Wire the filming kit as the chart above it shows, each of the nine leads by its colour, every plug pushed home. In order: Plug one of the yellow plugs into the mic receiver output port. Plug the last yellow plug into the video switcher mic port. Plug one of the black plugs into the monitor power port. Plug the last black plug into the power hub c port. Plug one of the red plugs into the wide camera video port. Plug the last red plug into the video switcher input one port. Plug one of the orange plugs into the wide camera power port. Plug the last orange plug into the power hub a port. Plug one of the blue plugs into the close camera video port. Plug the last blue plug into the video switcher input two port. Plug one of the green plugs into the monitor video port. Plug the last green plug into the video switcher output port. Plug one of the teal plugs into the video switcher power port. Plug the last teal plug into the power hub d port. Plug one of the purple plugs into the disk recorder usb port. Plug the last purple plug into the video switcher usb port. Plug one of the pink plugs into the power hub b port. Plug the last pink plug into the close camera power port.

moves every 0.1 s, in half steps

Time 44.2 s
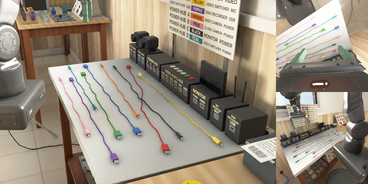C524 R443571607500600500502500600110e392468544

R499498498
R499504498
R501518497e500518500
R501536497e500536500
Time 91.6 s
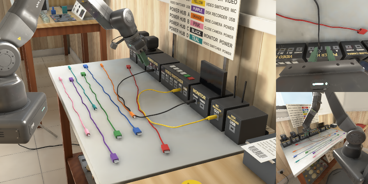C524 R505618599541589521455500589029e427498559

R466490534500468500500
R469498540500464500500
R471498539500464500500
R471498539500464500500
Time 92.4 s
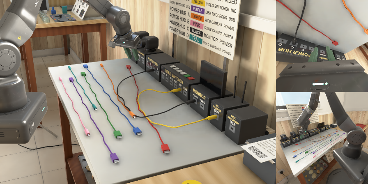C524 R491618617525589538416501554029e423497561

R469500540500464500500
R470500537500464500500
R472500536501464502500
R477502533501464502500
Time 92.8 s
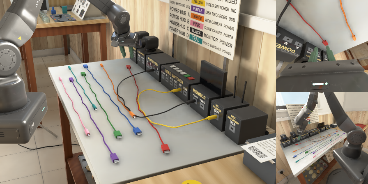C524 R485619625513589544404500528029e423499564

R484504529500464500500
R493508524500466500500
R501510518500468500500
R505510509500476500500
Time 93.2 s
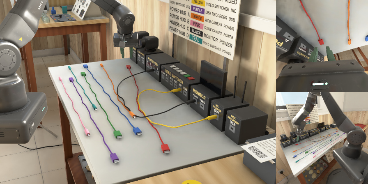C524 R484621630502589545400500504029e427502567

R506504503500484500500
hold
hold
R499498498
hold
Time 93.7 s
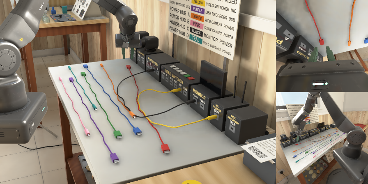C524 R485622631500589545400500499029e429504567

hold
R497498499
R498502501
R498512505
R500526512
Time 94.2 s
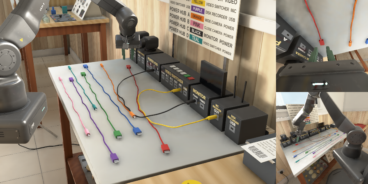C524 R485624632500589545400500499029e429505568

R499540519500502500500
R499544519
R500538512
R500526504
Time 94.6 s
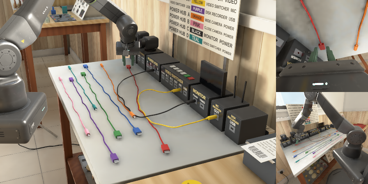C524 R485633635500589545400500500029e432511573

R499520503
R498512501
hold
hold
hold
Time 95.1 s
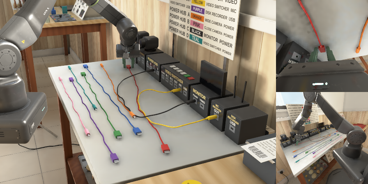C524 R485635636500589545400500500029e434513575

hold
R499498498500500500471
hold
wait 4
R496496497
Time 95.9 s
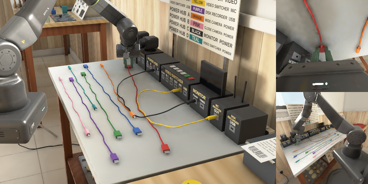C524 R486635636500589545400500500019e434513575

R491486496502502499500
R484470495502506499500
R474448494498514501500
R466436496496522502500
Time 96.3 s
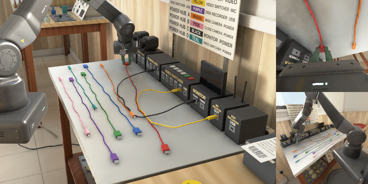C524 R482629635502589545400500505019e429508572

R470448507494528501500
R479470520492532502500
R487486530492534502500
R490492533492536502500
